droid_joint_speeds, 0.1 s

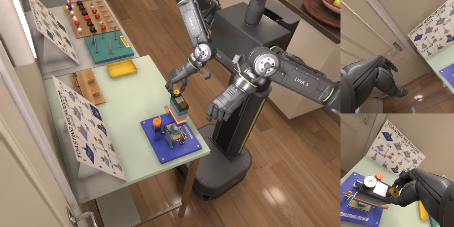R joints 140 3 -121 121 94 -69 131, 408 7 251, 0 0 -100, 92 -40 0, 20, tips 12 21 105, 21 54 106, 5 54 106, -9 36 47, -18 35 43. L joints 143 66 -110 112 95 -81 43, 472 281 419, 0 0 -100, -100 4 0, 33, tips 13 -8 105, 12 -70 105, 5 -37 62, -9 -34 56, -18 -32 50. Torso joints 739. Base. Camera 926 606 1046, -41 -50 -76, -81 58 6

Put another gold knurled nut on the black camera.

[-0.43, 0.84, 0.15, 0.40, -1.09, 0.46, -1.41, 0.72, 0.000, 0.000, 0.000, 0.000, 0.000, 0.000, 0.000, 0.000, 0.000, 0.000, 0.000, 0.000, 0.000, 0.000, 0.000, -0.01, -0.01, -0.01, 0.00, -0.01, 0.01, 0.01, 0.59, 0.000, 0.000, 0.000, 0.000, 0.000, 0.000, 0.000, 0.000, 0.000, 0.000, 0.000, 0.000, 0.000, 0.000, 0.000, 0.004, 0.000, 0.000, 0.00]
